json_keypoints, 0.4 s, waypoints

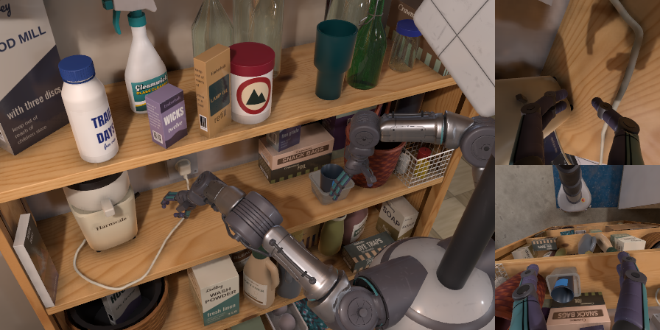R 275 18 184, 0 0 -100, 0 100 0, 83, tips 0 -50 96, 8 49 97, -8 49 97. L 492 400 62, 51 48 -72, -54 -47 -70, 26, tips 0 21 96, 8 -16 96, -8 -16 96. Camera -321 538 927, 69 -30 -67, -39 -92 0
{"right": {"points": [275.0, 17.7, 304.1, 274.8, -33.8, 184.1, 274.8, 69.4, 184.1], "thumb": [0.0, -49.8, 96.1], "index": [7.6, 49.0, 96.9], "middle": [-7.6, 49.0, 96.9]}, "left": {"points": [430.9, 343.4, 147.6, 479.6, 389.5, 45.4, 504.7, 411.3, 77.7], "thumb": [0.0, 21.4, 96.0], "index": [7.6, -16.0, 96.3], "middle": [-7.6, -16.5, 96.5]}}

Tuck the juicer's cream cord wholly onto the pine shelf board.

{"right": {"points": [274.8, 18.8, 304.1, 274.8, -32.8, 184.1, 274.8, 70.4, 184.1]}, "left": {"points": [440.6, 366.6, 153.1, 478.9, 399.3, 43.1, 499.2, 416.3, 59.6], "thumb": [0.0, 16.6, 95.7], "index": [7.6, -16.3, 96.2], "middle": [-7.6, -16.7, 96.4]}}
